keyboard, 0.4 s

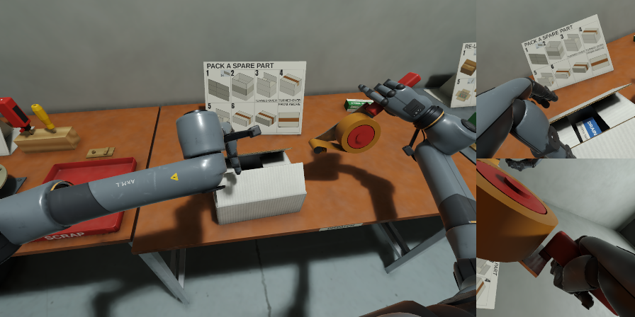R 384 310 572, -28 5 96, -81 -55 -21, 0, tips 30 73 97, 27 82 126, 6 32 77, -11 23 73. L -12 406 413, 29 95 12, 18 7 -98, 91, tips 17 7 124, 29 -101 125, 6 -100 125, -17 -100 121. Base. Head -14 46. Camera 1444, 0 72 70, 100 0 0

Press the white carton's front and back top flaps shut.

R> a13 r1 s22 i13 q7 l5
